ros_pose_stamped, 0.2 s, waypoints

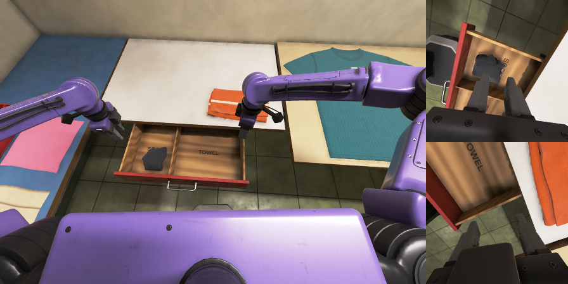R 451 -130 892, 0 0 -100, 94 -34 0, 64. L 431 345 901, 0 0 -100, 100 9 0, 29. Base. Camera 112 -1 1461, 44 -1 -90, -2 -100 0
right_pose: {position: {x: 0.4510, y: -0.1296, z: 0.8917}, orientation: {x: 0.820, y: 0.573, z: 0.001, w: 0.000}}
right_gripper: {position: 0.0637}
left_pose: {position: {x: 0.4309, y: 0.3446, z: 0.9010}, orientation: {x: 0.675, y: 0.738, z: 0.000, w: 0.000}}
left_gripper: {position: 0.0286}
base: {forward: 0.0000, left: 0.0000, turn_left: 0.000}

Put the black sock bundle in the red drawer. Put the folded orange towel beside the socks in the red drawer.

right_pose: {position: {x: 0.4609, y: -0.1366, z: 0.8875}, orientation: {x: 0.821, y: 0.570, z: 0.000, w: -0.001}}
right_gripper: {position: 0.0557}
left_pose: {position: {x: 0.4444, y: 0.3145, z: 0.8968}, orientation: {x: 0.676, y: 0.737, z: -0.001, w: 0.002}}
left_gripper: {position: 0.0556}
base: {forward: 0.0000, left: 0.0000, turn_left: -0.001}
